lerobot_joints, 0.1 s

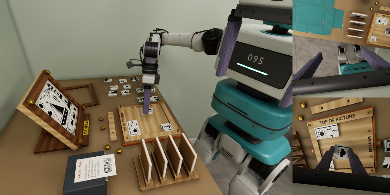R joints 59 74 -60 131 83 -86 90, 362 -271 934, 11 12 -99, -57 -80 -17, 47. L joints 144 27 -104 95 138 -99 65, 358 105 1237, 0 0 -100, 0 -100 0, 128. Torso joints 384. Base. Camera 708 260 1391, -46 -71 -53, -85 52 5
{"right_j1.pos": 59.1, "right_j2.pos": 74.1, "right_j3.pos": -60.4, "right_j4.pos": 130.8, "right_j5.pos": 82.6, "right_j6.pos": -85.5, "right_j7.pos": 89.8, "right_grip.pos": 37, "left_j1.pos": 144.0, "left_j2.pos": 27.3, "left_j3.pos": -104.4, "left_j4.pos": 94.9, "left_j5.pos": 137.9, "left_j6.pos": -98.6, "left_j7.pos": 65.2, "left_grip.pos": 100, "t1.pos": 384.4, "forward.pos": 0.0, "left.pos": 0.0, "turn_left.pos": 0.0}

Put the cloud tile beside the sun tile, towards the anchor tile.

{"right_j1.pos": 59.9, "right_j2.pos": 64.5, "right_j3.pos": -61.0, "right_j4.pos": 127.9, "right_j5.pos": 79.0, "right_j6.pos": -86.3, "right_j7.pos": 86.3, "right_grip.pos": 29, "left_j1.pos": 143.9, "left_j2.pos": 27.3, "left_j3.pos": -104.4, "left_j4.pos": 94.9, "left_j5.pos": 137.9, "left_j6.pos": -98.6, "left_j7.pos": 65.1, "left_grip.pos": 100, "t1.pos": 384.5, "forward.pos": 0.0, "left.pos": 0.0, "turn_left.pos": 0.0}
